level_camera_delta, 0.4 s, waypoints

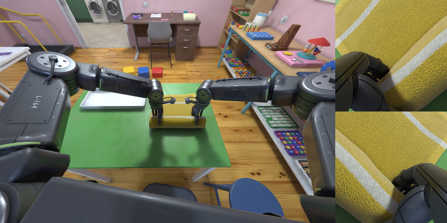R 149 508 338, 0 83 -56, 0 56 83, 57, tips 13 5 105, 18 75 105, 3 75 105, -11 76 102, -23 71 92. L -41 508 336, 0 83 -56, 0 -56 -83, 55, tips 12 -7 105, 17 -74 105, 3 -75 105, -10 -76 102, -23 -70 92. Base. Head 8 52. Camera 547, 0 79 62, 100 0 0

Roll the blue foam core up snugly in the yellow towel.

R500497499499500500524t500486499i500511500m500511500r500510500l500514496 L500497499499500500525t500514500i500489500m500489500r500490500l500486496 B500500500
